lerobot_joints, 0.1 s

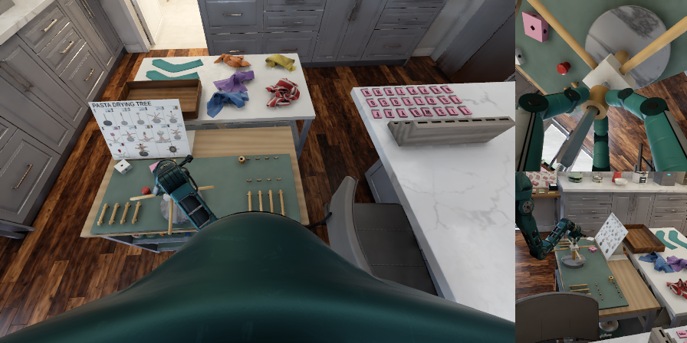R joints -40 11 112 -2 -68 -155, 423 326 209, 8 38 -92, -92 -33 -21, 26, tips 0 -24 152, 13 7 153, -22 12 153. Torso joints 716. Base. Head -2 60. Camera 96 -4 864, 50 -2 -86, -4 -100 0
{"j1.pos": -39.7, "j2.pos": 11.2, "j3.pos": 112.2, "j4.pos": -1.9, "j5.pos": -68.2, "j6.pos": -154.8, "grip.pos": 18, "thumb_x.pos": 0.0, "thumb_y.pos": -24.5, "thumb_z.pos": 151.7, "index_x.pos": 12.7, "index_y.pos": 7.4, "index_z.pos": 152.6, "middle_x.pos": -21.5, "middle_y.pos": 12.4, "middle_z.pos": 152.6, "t1.pos": 715.6, "forward.pos": 0.0, "left.pos": 0.0, "turn_left.pos": 0.0, "pan.pos": -2.1, "tilt.pos": 59.8}

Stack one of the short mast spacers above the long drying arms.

{"j1.pos": -39.2, "j2.pos": 9.1, "j3.pos": 110.1, "j4.pos": -0.9, "j5.pos": -62.4, "j6.pos": -154.4, "grip.pos": 8, "thumb_x.pos": 0.0, "thumb_y.pos": -17.9, "thumb_z.pos": 149.1, "index_x.pos": 7.2, "index_y.pos": 2.9, "index_z.pos": 149.6, "middle_x.pos": -13.1, "middle_y.pos": 4.4, "middle_z.pos": 148.6, "t1.pos": 715.5, "forward.pos": 0.0, "left.pos": 0.0, "turn_left.pos": 0.0, "pan.pos": -2.1, "tilt.pos": 59.8}
